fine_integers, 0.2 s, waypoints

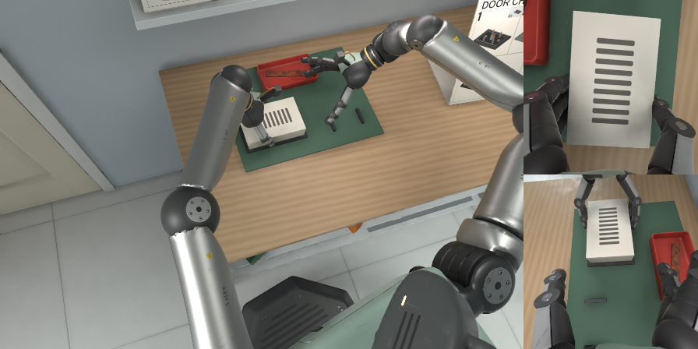R 601 -284 111, 14 68 -72, 98 -20 0, 126, tips 0 -76 145, 23 102 129, 0 74 147, -23 103 129. L 631 -135 37, -8 -42 -90, -98 21 -1, 99, tips 0 59 145, 23 -57 146, 0 -57 146, -23 -57 146. Base. Camera 215 187 967, 29 -24 -93, -50 -86 7
60140,-28379,11086,-19708,-16128,-7968,12610,0,-7553,14490,2303,10233,12906,0,7386,14658,-2303,10279,12892,63134,-13521,3721,17452,-21583,4005,9880,0,5950,14511,2303,-5709,14624,0,-5700,14631,-2303,-5692,14630,0,0,0

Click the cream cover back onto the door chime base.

60197,-28394,11018,-19709,-16121,-7956,12610,0,-7523,14484,2303,10240,12898,0,7432,14610,-2303,10308,12866,63039,-13601,2543,17690,-21750,3695,8422,0,2059,14312,2303,-3504,14639,0,-3348,14638,-2303,-3227,14631,-2,7,2
